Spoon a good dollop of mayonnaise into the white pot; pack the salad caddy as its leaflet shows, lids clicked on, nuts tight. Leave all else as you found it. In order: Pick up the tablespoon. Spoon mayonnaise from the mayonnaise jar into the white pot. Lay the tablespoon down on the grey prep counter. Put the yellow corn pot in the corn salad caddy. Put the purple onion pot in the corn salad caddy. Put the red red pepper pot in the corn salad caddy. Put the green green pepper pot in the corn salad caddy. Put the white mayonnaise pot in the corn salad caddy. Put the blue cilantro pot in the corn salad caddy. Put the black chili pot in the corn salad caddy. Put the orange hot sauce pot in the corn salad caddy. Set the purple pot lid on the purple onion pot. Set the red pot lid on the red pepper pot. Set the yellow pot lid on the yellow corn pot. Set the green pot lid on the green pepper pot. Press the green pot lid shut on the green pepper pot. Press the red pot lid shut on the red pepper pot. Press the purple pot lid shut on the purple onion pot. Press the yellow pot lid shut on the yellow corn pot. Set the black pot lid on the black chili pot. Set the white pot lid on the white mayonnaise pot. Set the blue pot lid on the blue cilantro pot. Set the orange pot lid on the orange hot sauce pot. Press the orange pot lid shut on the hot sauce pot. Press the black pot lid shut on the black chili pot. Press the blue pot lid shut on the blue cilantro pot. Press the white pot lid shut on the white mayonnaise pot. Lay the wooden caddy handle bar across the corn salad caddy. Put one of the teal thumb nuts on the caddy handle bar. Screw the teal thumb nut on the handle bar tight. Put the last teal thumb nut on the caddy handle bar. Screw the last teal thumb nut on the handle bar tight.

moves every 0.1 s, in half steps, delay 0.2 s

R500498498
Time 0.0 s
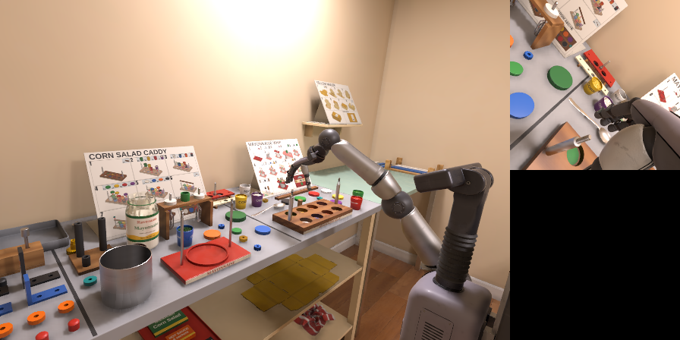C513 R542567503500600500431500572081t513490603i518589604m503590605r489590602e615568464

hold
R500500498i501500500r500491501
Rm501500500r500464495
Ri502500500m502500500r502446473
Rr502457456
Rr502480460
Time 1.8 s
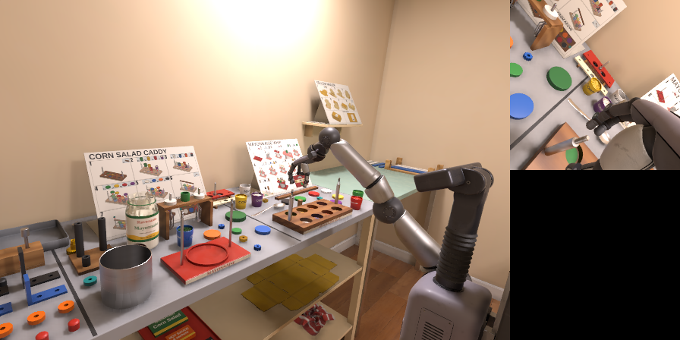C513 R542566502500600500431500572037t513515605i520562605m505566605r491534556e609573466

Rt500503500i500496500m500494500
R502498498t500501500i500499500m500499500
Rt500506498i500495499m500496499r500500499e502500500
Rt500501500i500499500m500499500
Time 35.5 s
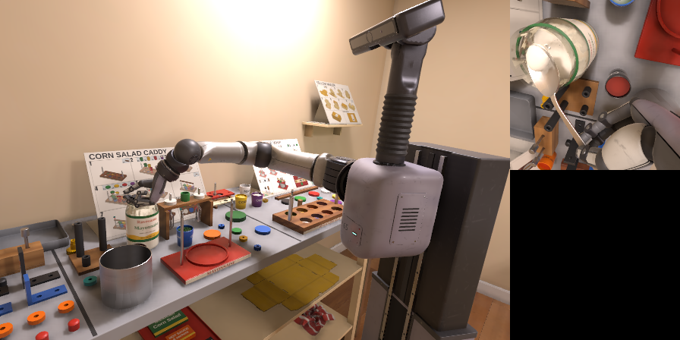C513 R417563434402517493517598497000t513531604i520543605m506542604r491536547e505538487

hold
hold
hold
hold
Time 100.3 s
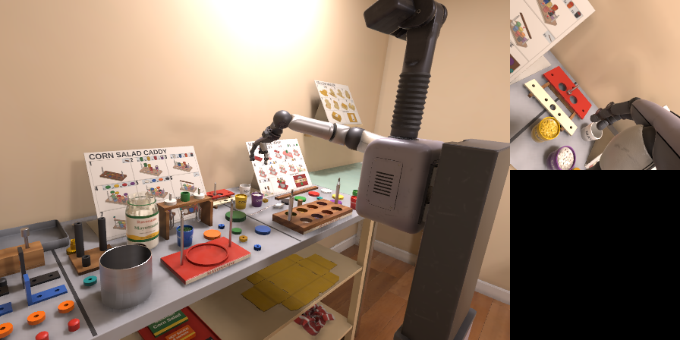C513 R501555547500600501432499573068t513499604i520580606m506579605r491534555e592525531

B526500500
hold
hold
hold
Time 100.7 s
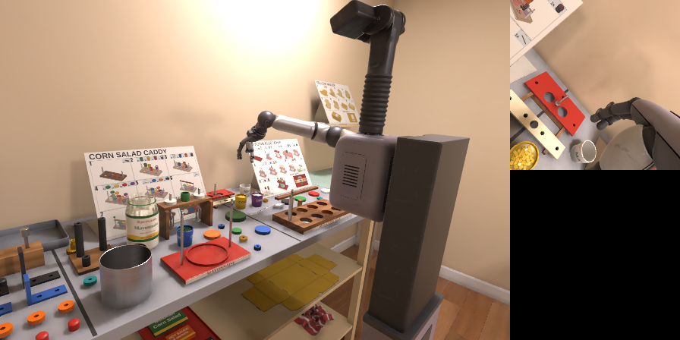C513 R491557558501600500432500573068t513499604i520580606m506579605r491534555e584525541

hold
hold
hold
hold
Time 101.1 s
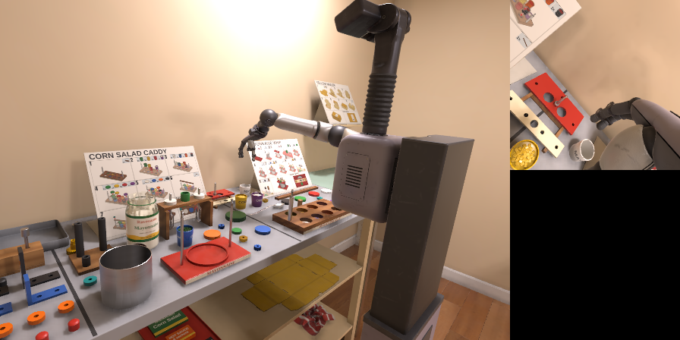C513 R493556557500600500432500573068t513499604i520580606m506579605r491534555e584525540

hold
R498520494
R494546496
R492582494
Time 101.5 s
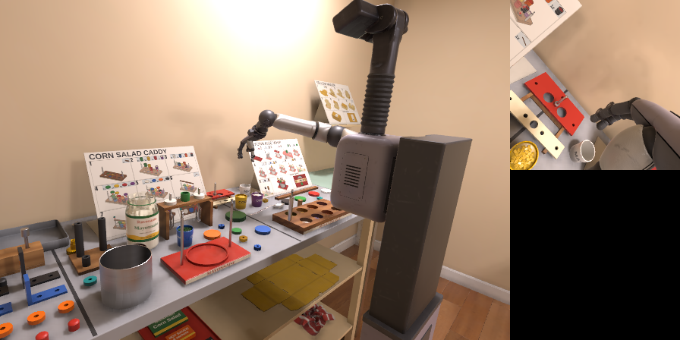C513 R493557557500600500432500573068t513499604i520580606m506579605r491534555e584525540

R490606494500498500500
R488620492e496556498
R488620492e494558496
R490604492e490554494
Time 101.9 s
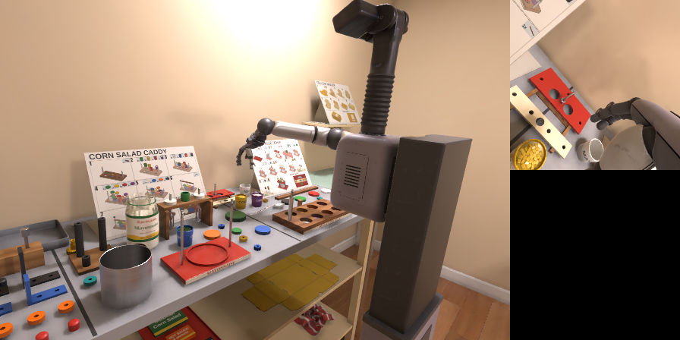C513 R491572556500600500432500573068t513499604i520580606m506579605r491534555e583531540

R492580494
R496548496
hold
hold
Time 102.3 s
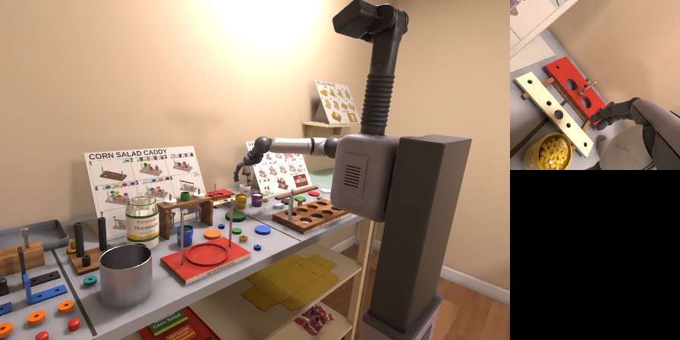C513 R490586556500600500431500573068t513499604i520580606m506579605r491534555e582538539

R500500496
hold
hold
hold
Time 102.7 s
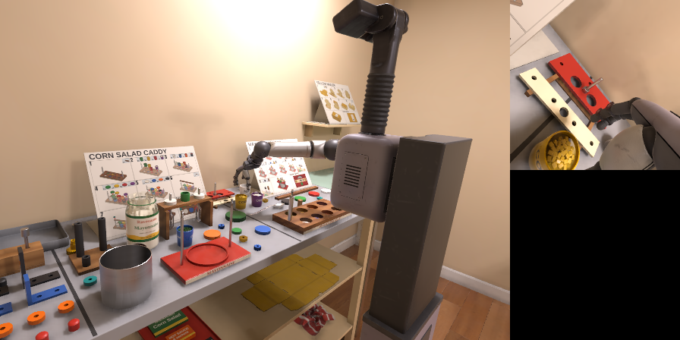C513 R490588555500600500431500573068t513499604i520580606m506579605r491534555e582539539

R498516498500498500500
R498536498
R498554498
R498558498
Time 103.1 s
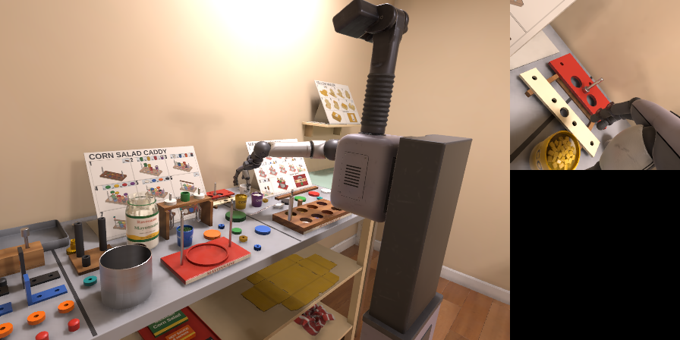C513 R490589555500600500431500572068t513499604i520580606m506579605r491534555e582540539

R500556498
R500550498
R500534498
hold
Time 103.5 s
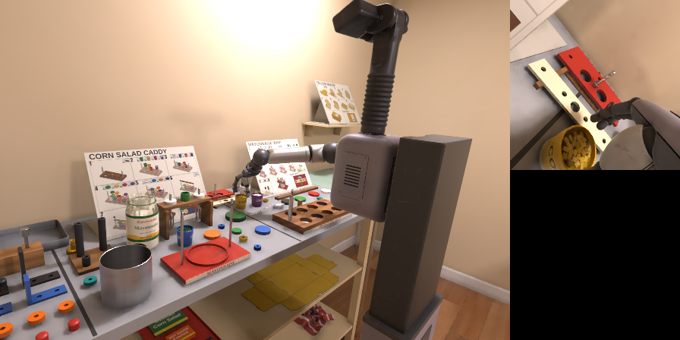C513 R489598555500600500431500572068t513499604i520580606m506579605r491534555e581543538

hold
hold
hold
Rt500505500i500498500m500496500
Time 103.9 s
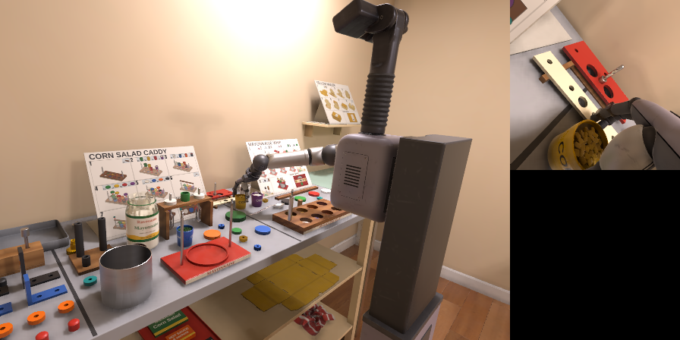C513 R489601555500600500431500572068t513499604i520580606m506579605r491534555e580544538

Rt500506500i500497500m500495500
hold
Rt500505500i500497500m500495500
Rt500505500i500497500m500495500
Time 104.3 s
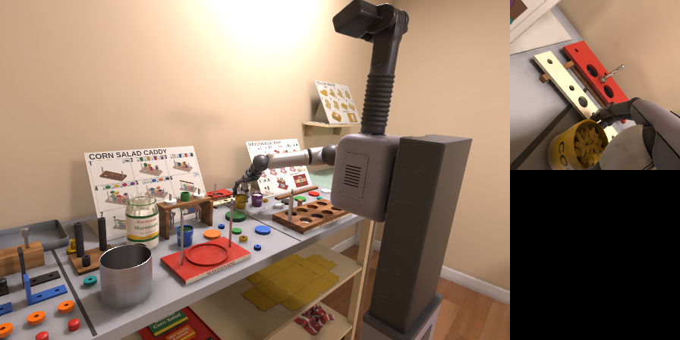C513 R489601555500600500431500572060t513504604i520577606m506576605r491534555e580544538

Rt500505500m500495500
Rt500505500i500497500m500495500
Rt500499500i500497500m500499500
Rt500499500
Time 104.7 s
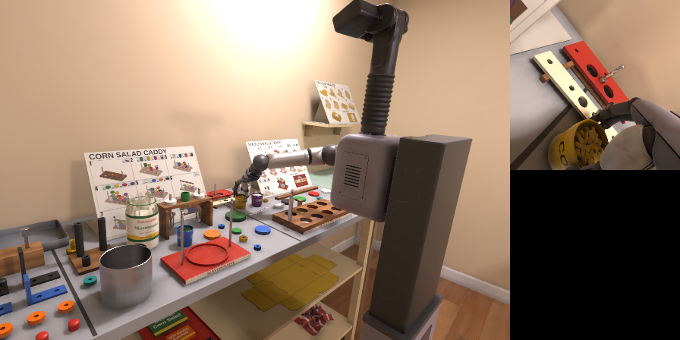C513 R489601555500600500431500572052t513508604i520574606m506571606r491534555e580544538

Ri500497500
Ri500497500
Ri500497500
Ri500497500
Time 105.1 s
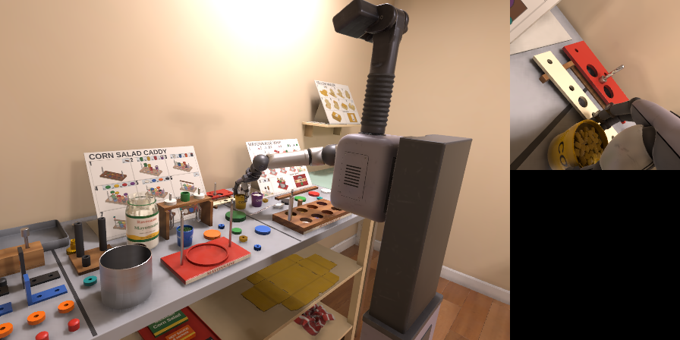C513 R489601555500600500431500572052t513507604i520571606m506571606r491534555e580544538

Rt500501500i500501499
Rt500507500i500499499m500497499
Rt500513500i500496500m500494499r500500498
R500494498t501516499i500493500m500492499
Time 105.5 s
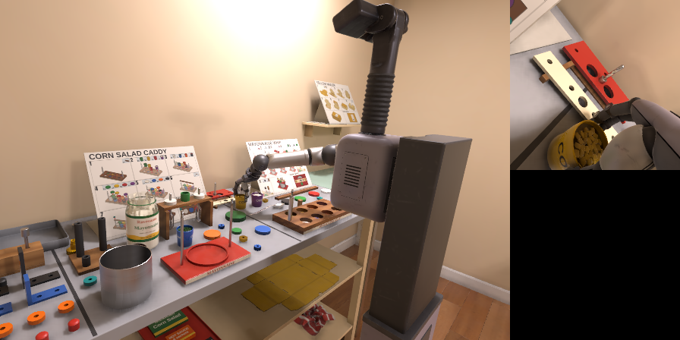C513 R489601555500600500431500572051t513506604i520570605m506570606r491534555e580544538

R500472498t501514499r500500497e504496502
R502444496t501514498i499492499m500491498e510484506
R516410494500496500500r500500498e526468514
R536392488500490500500r500500498e546458520
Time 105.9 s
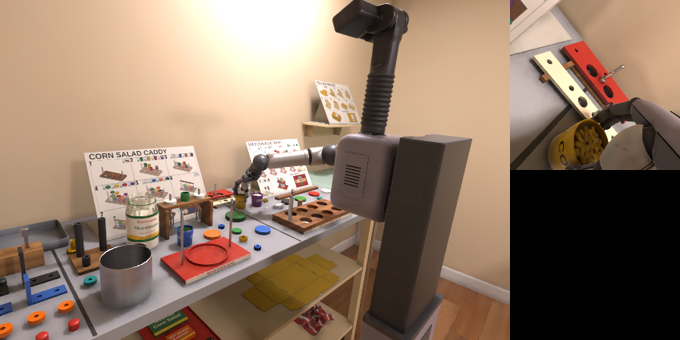C513 R489598555500600500431500572048t513509605i520569605m506570605r491534552e581543538

R574406482500482500500r500500498
R606434474500474500500
R630468470500470500500r500501498
R640492466500466500500
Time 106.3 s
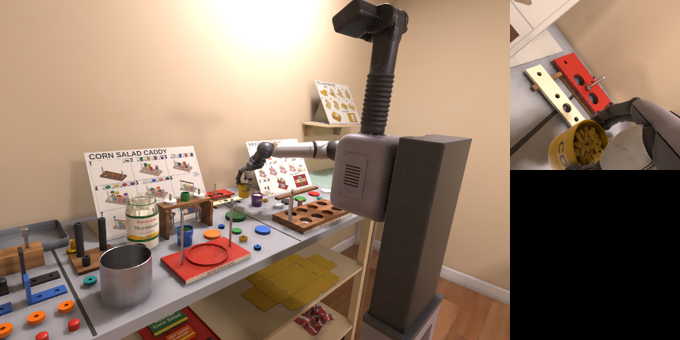C513 R496585554500600500426500568047t513509604i520568605m506569605r491534550e592537542

R644504464500466500500e656496492
R644510464500464500500r500501498e654496478
R646510464500464498500e654494464
R646510464500464498500
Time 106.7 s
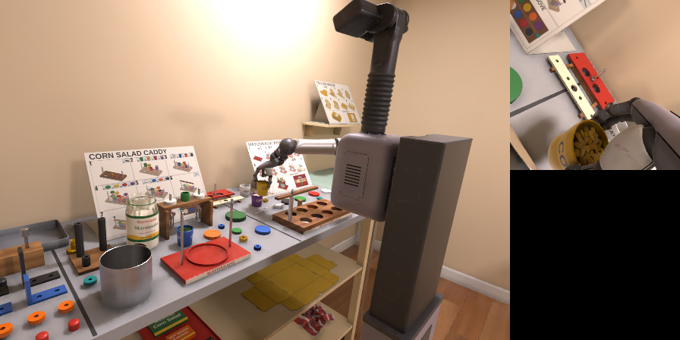C513 R518583549499600501415499553047t513509604i520568605m506569605r491535549e617535542

R644510464500466498500
R636510464498466500500
R616510470498472500500
R590506476498478500500
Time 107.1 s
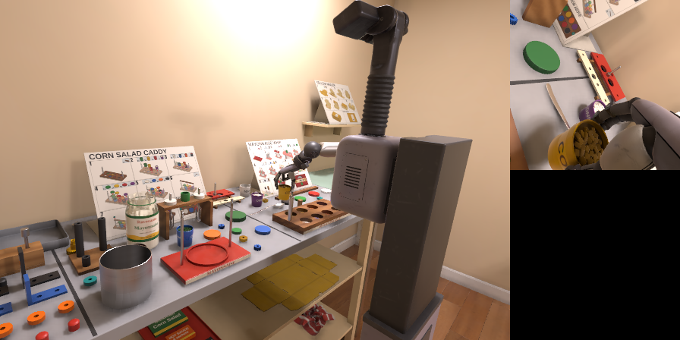C513 R541585544500600501407500536047t513509604i520568605m506569605r491536547e640534532

R554504486500486500500
hold
hold
hold
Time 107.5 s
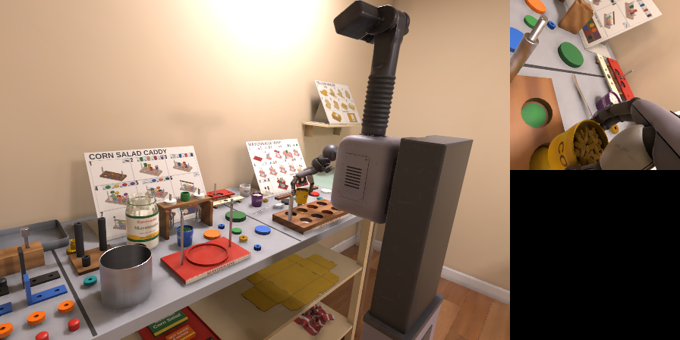C513 R555586540499600501403499525047t513509604i520568605m506569605r491536547e651532524

hold
R500498498
hold
R498508498500500498500
